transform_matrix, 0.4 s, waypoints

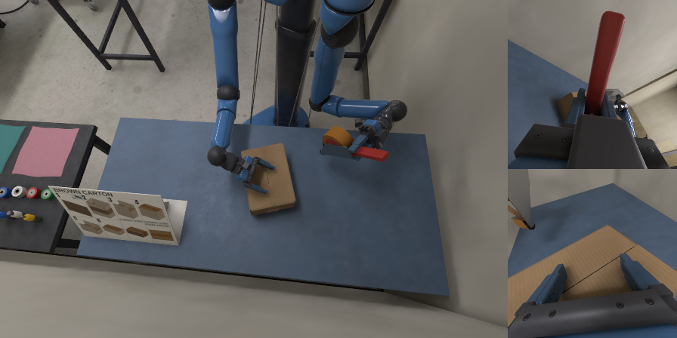R 518 187 122, -16 84 -51, 98 19 0, 94. L 337 433 267, 95 -30 -4, -19 -70 69, 26. Base. Camera 782 330 1067, -28 -21 -94, -47 88 -6
right matrix: -0.099 0.982 -0.163 0.518 0.503 0.190 0.843 0.187 0.858 0.001 -0.513 0.122; gripper: 0.094
left matrix: 0.239 -0.188 0.953 0.337 0.650 -0.697 -0.301 0.433 0.721 0.691 -0.045 0.267; gripper: 0.026
base: 0.000 0.000 0.000

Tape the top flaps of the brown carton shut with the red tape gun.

right matrix: -0.097 0.982 -0.163 0.518 0.519 0.189 0.833 0.186 0.849 -0.004 -0.528 0.113
left matrix: 0.312 -0.347 0.885 0.362 0.589 -0.660 -0.467 0.386 0.745 0.667 -0.002 0.277; gripper: 0.000
